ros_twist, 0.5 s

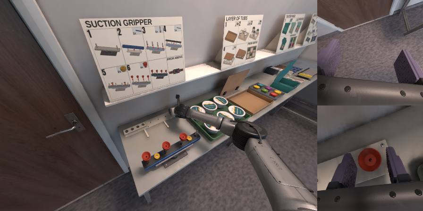R 734 -382 50, 73 -9 -67, -12 -99 0, 52. L 293 457 370, 62 -4 -79, -34 -91 -22, 94. Base. Head -24 42. Camera 236 -34 635, 68 -30 -67, -41 -91 0

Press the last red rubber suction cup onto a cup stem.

right_twist: {linear: {x: 0.026, y: -0.003, z: -0.030}, angular: {x: 0.00, y: 0.01, z: 0.00}}
right_gripper: {position: 0.012}
left_twist: {linear: {x: 0.000, y: 0.000, z: 0.000}, angular: {x: 0.00, y: 0.00, z: 0.00}}
left_gripper: {position: 0.094}
cmd_vel: {linear: {x: 0.000, y: 0.000}, angular: {z: 0.000}}
head: {pan: 0.00, tilt: 0.00}
